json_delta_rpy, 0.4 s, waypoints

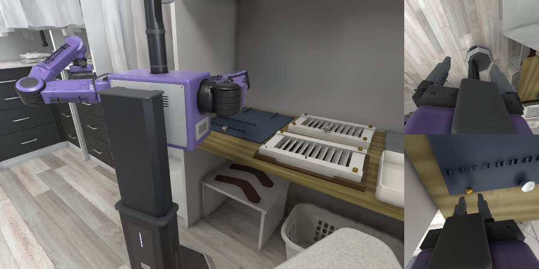R 561 57 73, -1 -1 -100, -21 -98 1, 29. L 147 536 289, 0 0 -100, 77 -64 0, 94. Base. Camera -625 -489 528, 82 40 -40, 43 -90 -2

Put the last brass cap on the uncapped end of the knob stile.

{"right": {"position": {"x": 4.7, "y": 4.6, "z": -49.7}, "rotation": {"roll": 0.3, "pitch": -0.5, "yaw": 0.0}}, "left": {"position": {"x": -0.3, "y": -0.7, "z": 0.3}}, "base": {"forward": 0.1, "left": 0.0, "turn_left": 0.0}}
